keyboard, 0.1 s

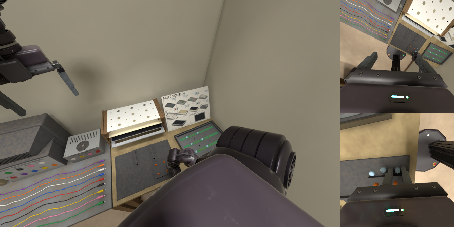R 22 793 235, 0 100 0, 35 0 -94, 24. L -330 202 238, 0 100 0, 73 0 68, 110. Base. Head -43 47. Camera 806, 0 73 68, 100 0 0

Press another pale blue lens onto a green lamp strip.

R> x24
